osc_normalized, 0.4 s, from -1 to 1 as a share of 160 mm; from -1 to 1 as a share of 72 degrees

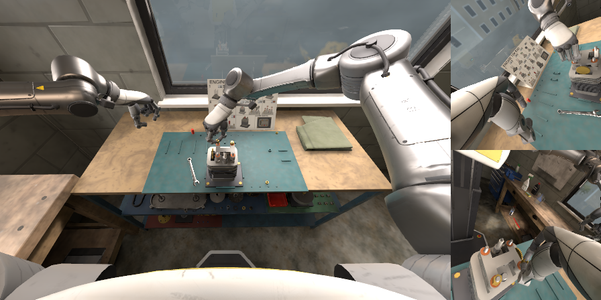R 556 33 219, -6 -1 -100, -58 82 3, 0, tips 18 41 123, 19 62 124, 7 49 67, -12 47 60. L 581 287 297, 0 0 -100, -81 58 0, 13, tips 16 -30 123, 18 -72 124, 7 -47 80, -11 -44 71. Base. Head 0 50. Camera 134 2 670, 64 0 -77, 0 -100 0

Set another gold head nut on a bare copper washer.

[0.000, 0.001, -0.034, 0.000, 0.000, 0.000, 1.00, 0.008, 0.002, -0.002, 0.000, 0.000, 0.000, 0.000, 0.000, 0.000, 0.000, 0.000, 0.000, -0.003, 0.001, 0.001, 0.000, 0.000, 0.000, 0.75, 0.000, 0.000, 0.000, 0.000, 0.000, 0.000, 0.000, 0.000, 0.000, 0.000, 0.000, 0.000, 0.000, 0.000, 0.000, 0.000, 0.000]
